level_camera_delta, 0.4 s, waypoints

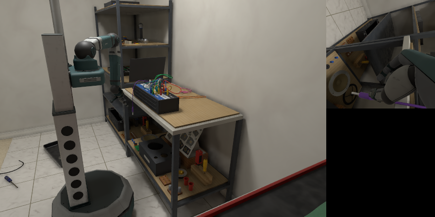R -310 612 1729, 51 84 21, -35 -2 94, 12, tips 15 28 125, 15 66 125, 6 43 75. Base. Camera 1339, 0 35 94, 100 0 0

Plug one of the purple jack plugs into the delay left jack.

R544538514496508501499t500500500i501500500m499500500 B500500500
